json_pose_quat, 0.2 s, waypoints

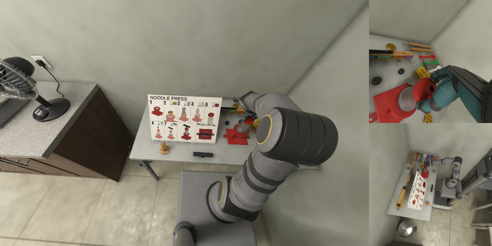R 447 -170 197, 0 1 -100, 43 -90 -1, 52, tips 13 7 105, 18 72 105, 3 71 106. Base. Head 3 54. Camera 12 162 736, 59 3 -81, 5 -100 0
{"arm": {"position": [0.447, -0.170, 0.197], "rotation": [0.006, -0.976, -0.218, -0.003], "gripper": 0.052, "thumb": [0.013, 0.007, 0.105], "index": [0.018, 0.072, 0.105], "middle": [0.003, 0.071, 0.106]}, "base": [0.000, 0.000, 0.000], "head": [0.051, 0.944]}

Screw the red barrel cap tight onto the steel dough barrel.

{"arm": {"position": [0.448, -0.170, 0.197], "rotation": [-0.001, -0.959, 0.284, -0.001], "gripper": 0.038, "thumb": [0.016, 0.027, 0.102], "index": [0.017, 0.058, 0.104], "middle": [0.004, 0.065, 0.104]}, "head": [0.049, 0.942]}
